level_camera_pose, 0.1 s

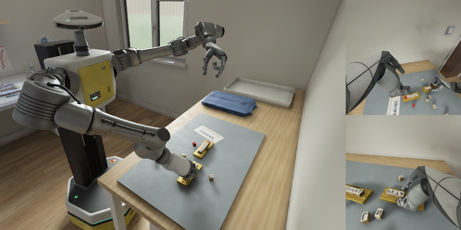R 85 582 560, 36 82 45, 80 -2 -60, 15, tips 15 29 134, 16 72 135, 7 48 69, -11 45 63. L 178 247 819, -31 81 -50, -85 0 52, 26, tips 14 -21 134, 16 -80 136, 7 -47 80, -11 -43 71. Base. Camera 622, 1 50 87, 100 -2 0
R521646390536582545580498440015t500500500i500500500m500500500r500500500 L544562455469581450415500552026t500500500i500500500m500500500r500500500 B500500500

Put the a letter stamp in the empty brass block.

R521646390536582545580498440019t500497500i500502500m499499507r500498507 Lt500499500
